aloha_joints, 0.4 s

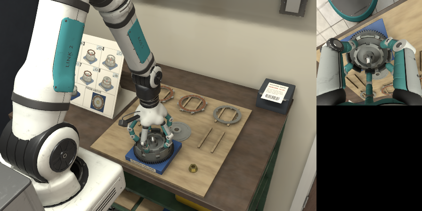R joints 0 26 132 0 22 -11, 443 1 89, 1 0 -100, 98 18 1, 93, tips 0 -55 146, 52 -17 147, 32 44 147, -32 44 147, -52 -17 147. Torso joints 786. Base. Camera -191 -444 845, 65 43 -63, 51 -86 -5
[0.001, 0.462, 2.295, 0.004, 0.377, -0.189, 0.59, 0.000, -0.055, 0.146, 0.052, -0.017, 0.147, 0.032, 0.044, 0.147, -0.032, 0.044, 0.147, -0.052, -0.017, 0.147, 0.786, 0.000, 0.000, 0.000]

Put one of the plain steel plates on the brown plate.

[0.001, 0.447, 2.297, 0.004, 0.391, -0.189, 0.61, 0.000, -0.056, 0.146, 0.053, -0.017, 0.147, 0.033, 0.045, 0.147, -0.033, 0.045, 0.147, -0.053, -0.017, 0.147, 0.786, 0.000, 0.000, 0.000]
